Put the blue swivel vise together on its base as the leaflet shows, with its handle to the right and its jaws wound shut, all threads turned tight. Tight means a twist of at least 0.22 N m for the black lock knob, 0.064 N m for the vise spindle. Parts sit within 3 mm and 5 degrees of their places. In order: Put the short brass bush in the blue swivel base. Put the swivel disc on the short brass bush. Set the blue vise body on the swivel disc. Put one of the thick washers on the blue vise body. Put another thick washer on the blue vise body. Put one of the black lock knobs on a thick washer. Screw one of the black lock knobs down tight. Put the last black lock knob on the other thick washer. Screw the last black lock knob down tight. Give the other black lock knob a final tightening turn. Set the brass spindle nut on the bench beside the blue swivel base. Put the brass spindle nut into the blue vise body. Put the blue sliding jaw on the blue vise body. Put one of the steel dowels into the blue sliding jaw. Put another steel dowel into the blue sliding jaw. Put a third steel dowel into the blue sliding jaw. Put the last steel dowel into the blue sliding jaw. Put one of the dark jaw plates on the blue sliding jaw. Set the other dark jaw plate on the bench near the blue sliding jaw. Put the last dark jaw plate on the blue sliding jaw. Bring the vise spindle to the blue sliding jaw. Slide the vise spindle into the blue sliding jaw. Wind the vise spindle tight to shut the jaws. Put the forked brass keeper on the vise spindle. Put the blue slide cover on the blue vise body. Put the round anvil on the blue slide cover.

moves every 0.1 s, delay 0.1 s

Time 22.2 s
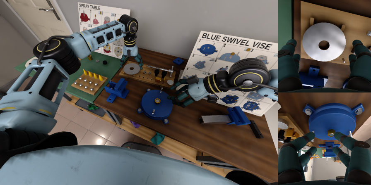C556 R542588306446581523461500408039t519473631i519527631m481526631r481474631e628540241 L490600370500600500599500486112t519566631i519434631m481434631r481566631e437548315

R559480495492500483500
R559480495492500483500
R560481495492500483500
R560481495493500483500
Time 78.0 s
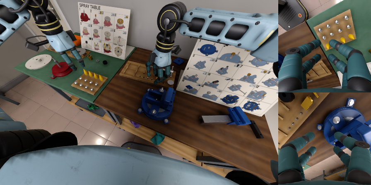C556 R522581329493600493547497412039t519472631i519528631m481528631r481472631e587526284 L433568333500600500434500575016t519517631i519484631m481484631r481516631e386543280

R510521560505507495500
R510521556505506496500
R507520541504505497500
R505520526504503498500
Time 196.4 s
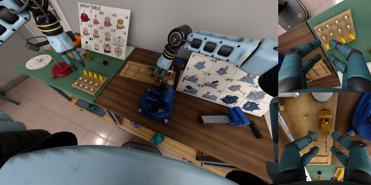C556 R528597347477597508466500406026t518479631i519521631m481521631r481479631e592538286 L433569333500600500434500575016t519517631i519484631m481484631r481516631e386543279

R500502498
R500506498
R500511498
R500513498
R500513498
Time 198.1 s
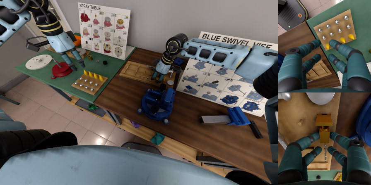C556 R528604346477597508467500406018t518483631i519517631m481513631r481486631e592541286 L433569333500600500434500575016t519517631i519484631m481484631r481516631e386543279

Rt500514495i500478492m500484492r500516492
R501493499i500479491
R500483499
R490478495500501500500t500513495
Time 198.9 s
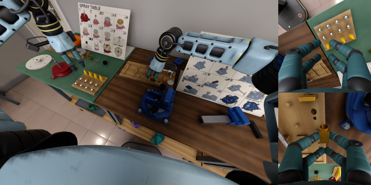C556 R517597342478597509464500407013t518485631i519515631m481506627r481494627e588537287 L433569333500600500434500575016t519517631i519484631m481484631r481516631e386543279

R443506477500503500500
R455508481500503501500
R470512487
R485512493500501501500
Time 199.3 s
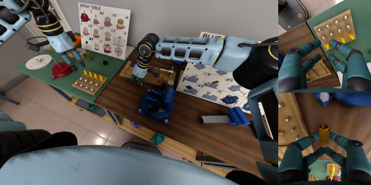C556 R498600335478597509461500408013t518485631i519515631m481506627r481494627e576535291 L433569333500600500434500575016t519517631i519484631m481484631r481516631e387543279

hold
hold
hold
hold
R501500499
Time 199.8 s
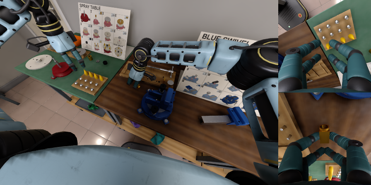C556 R495603334478597509460500408013t518485631i519515631m481506627r481494627e573537292 L433569333500600500434500575016t519517631i519484631m481484631r481516631e386543279

R500502499499500499500
R500504499
R500504499498500498500
R501504499
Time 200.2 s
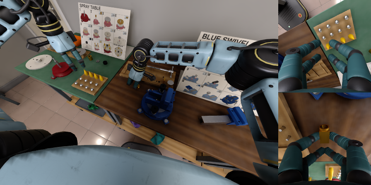C556 R495604334479597509460499408013t518485631i519515631m481506627r481494627e573537292 L433569333500600500434500575016t519517631i519484631m481484631r481516631e386543279

R501503499
R501502499
hold
hold
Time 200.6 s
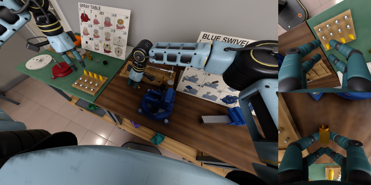C556 R495605334480598507460499408013t518485631i519515631m481506627r481494627e572538292 L433569333500600500434500575016t519517631i519484631m481484631r481516631e386543280

Rt500509497i500485494m500494497r500506497
Rt500503499i500496498m500498499r500502499
Rt500499500i500501500m500501500r500499500
Rt500496500i500503500m500503500r500497500
Rt500494500i500505500m500507501r500493501
Rt500492500i500507500m500511502r500489502
Rt500496500i500505500m500512503r500489503
Rr500491502
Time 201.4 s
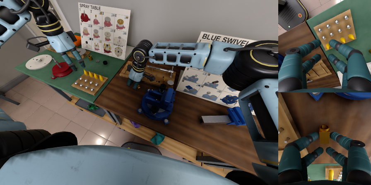C556 R495606334480598507460499408022t518480631i519519631m481510628r481490628e572538292 L433569333500600500434500575016t519517631i519484631m481484631r481516631e387543279

R501497498t500495500i500506500m500512502r500488502
R501489498500499500500t500492500i500508500m500512501r500488501
R501482498500495499500
R501483498500486496500i500505500r500494500
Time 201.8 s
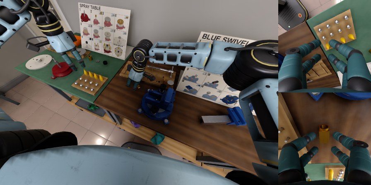C556 R495604334480598507461499408037t518473631i519526631m481525631r481475631e572538292 L433569333500600500434500575016t519517631i519484631m481484631r481516631e387543279

R501489496500476494500m500503500
R501494495499470492500
R501496495499467492500
R502497495498466492500
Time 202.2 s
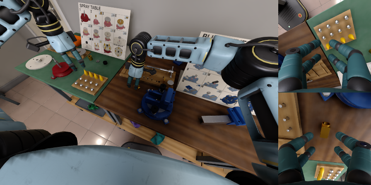C556 R495600333485599502485500401045t518469631i519531631m481530631r481470631e569536292 L433569333500600500434500575016t519517631i519484631m481484631r481516631e386543279

R502497495497465493500
R502496495496465494500
R502496495495466495500
R502496495494466495500
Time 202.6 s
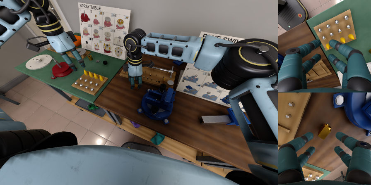C556 R496599332494600495523497403045t518469631i519531631m481531631r481470631e563538293 L433569333500600500434500575016t519517631i519484631m481484631r481516631e387543279

R502496495494466496500
R501496495493465497500
R501497494492466498500
R501497494492467498500
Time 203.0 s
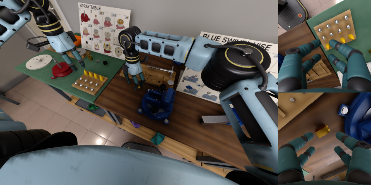C556 R497597330505599486565487425045t518469631i519531631m481531631r481469631e557539293 L433569333500600500434500575016t519517631i519484631m481484631r481516631e387543279

R502498495492470499500
R502503496494478499500
R501509497496486500500
R501508498
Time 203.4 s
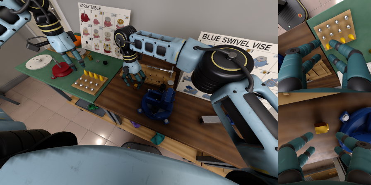C556 R497597329513597479587479456045t518469631i519531631m481531631r481469631e551541292 L433569333500600500434500575016t519517631i519484631m481484631r481516631e387543280

hold
hold
hold
R501505499
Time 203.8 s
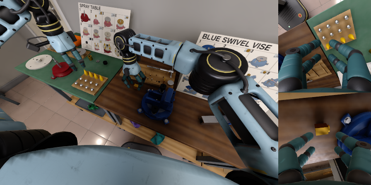C556 R497599328514597479590479462045t518469631i519531631m481531631r481469631e550542292 L433569333500600500434500575016t519517631i519484631m481484631r481516631e387543279

R501511499
R501515499
R501516498
R501515498
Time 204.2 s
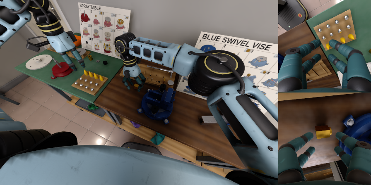C556 R497603329514597479590479461045t518469631i519531631m481531631r481469631e550544292 L433569333500600500434500575016t519517631i519484631m481484631r481516631e387543279

R501514498
R501509499
hold
R501500499
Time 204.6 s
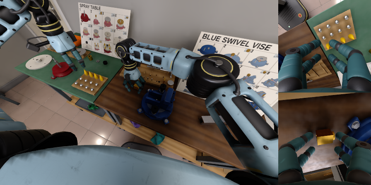C556 R497608328514597479590479461045t518469631i519531631m481531631r481469631e550546292 L433569333500600500434500575016t519517631i519484631m481484631r481516631e387543279

Rt500506500i500494500m500494500r500506500
Rt500512500i500488500m500488500r500512500
Rt500512500i500488500m500488500r500512500
Rt500503499i500495499m500495499r500505499
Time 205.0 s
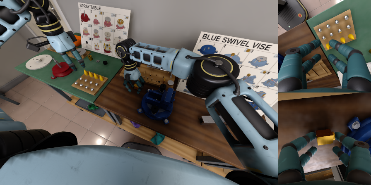C556 R497608328514597479590479461036t518474631i519527631m481526631r481474631e550546293 L433569333500600500434500575016t519517631i519484631m481484631r481516631e387543279

Rt500504498i500491497m500493497r500507497
Rt500508497i500484494m500488495r500512495
R501498498t500510497i500483494m500487495r500513495
R501491498t500513496i500482494m500488496r500512496
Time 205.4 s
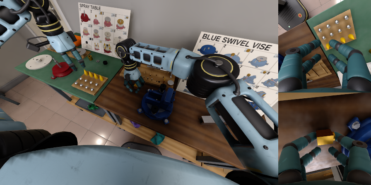C556 R497608328514597479590479461027t518478631i519521630m481514628r481486628e550546292 L433569333500600500434500575016t519517631i519484631m481484631r481516631e387543279

R502482498
R504469496i500484495r500504499
R507459491t500513496
R513455483500500499500
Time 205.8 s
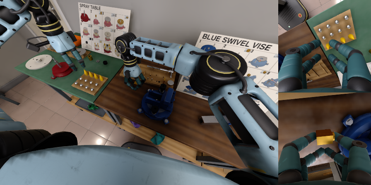C556 R498600328514597479590479461026t518478631i519520630m481507626r481493626e551544292 L433569333500600500434500575016t519517631i519484631m481484631r481516631e387543279

R521456475
R528464466499500498500
R532472461
R534483459498500498500e542485493
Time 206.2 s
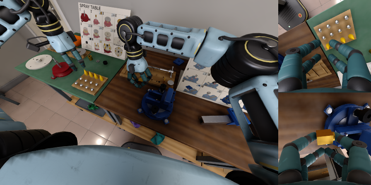C556 R505586319515597479590478461026t518478630i519520630m481507626r481493626e562535292 L433569333500600500434500575016t519517631i519484631m481484631r481516631e387543279

R533493460
R526510469498500498500
R517524479
R509529489
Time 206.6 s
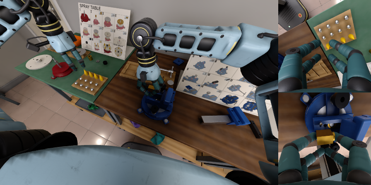C556 R515584307516596479589477461026t518478630i519520630m481507626r481493626e577531290 L433569333500600500434500575016t519517631i519484631m481484631r481516631e386543280

R504525495
R501514498
R501506498
hold
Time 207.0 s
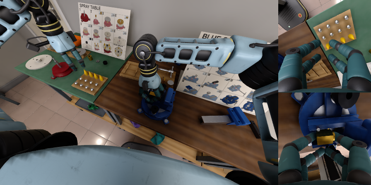C556 R517593305517596477589475462026t518478630i519520630m481507626r481493626e579535290 L433569333500600500434500575016t519517631i519484631m481484631r481516631e386543279

hold
hold
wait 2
R501500499501500501500
R501501498502501503500
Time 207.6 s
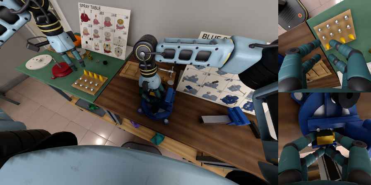C556 R517594305517596478589475462026t518478630i519520630m481507626r481493626e579535290 L433569333500600500434500575016t519517631i519484631m481484631r481516631e386543279

R502503498503501505500
R502504498503501506500
R502504498503501505500
R501503498
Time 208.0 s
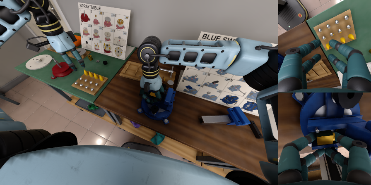C556 R517595305511597481590482460026t518478630i519520630m481507626r481493626e583536289 L433569333500600500434500575016t519517631i519484631m481484631r481516631e386543280

R501502499
R501502499500500501500
R501503499
R501503499
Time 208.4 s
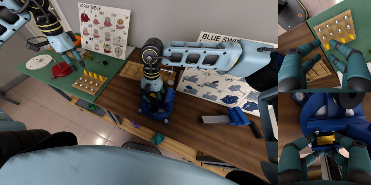C556 R518596305509598481590484460026t518478630i519520630m481507626r481493626e584536289 L433569333500600500434500575016t519517631i519484631m481484631r481516631e387543279

R501502499
R501501499
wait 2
Rt500509497i500488496m500498499r500501499
Rt500503499i500496499m500499500r500501500
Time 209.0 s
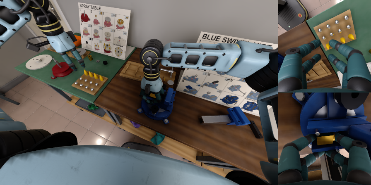C556 R518597305509598481590484460026t518478631i519521630m481507626r481493626e585537289 L433569333500600500434500575016t519517631i519484631m481484631r481516631e387543280

Rt500499500i500501500m500501500r500499500
Rt500497500i500503500m500503500r500497500
Rt500496500i500505500m500505500r500495500
R501500499500500500500t500494500i500508500m500514503r500483503
Rt500496501i500510501m500515504r500478505
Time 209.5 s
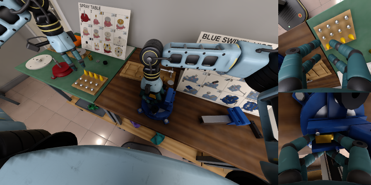C556 R518597305509598481590484460031t518474631i519522630m481510626r481491626e585537289 L433569333500600500434500575016t519517631i519484631m481484631r481516631e387543280

Rt500499501i500510501m500514504r500476505
R502499499500500500500t500501500i500510500r500486503
R502497499498500497500i500510500m500505501r500497501
R501494499497500494500m500503501r500503500
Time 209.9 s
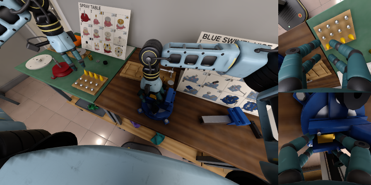C556 R517597305510598481590483460038t518472631i519526631m481525630r481468631e584537289 L434569333500600500434500575016t519517631i519484631m481484631r481516631e387543279

R500486499497500493500i500509501r500504500
R498477499498499495500
R498464500m500501500
R499454500i500497500e494478495
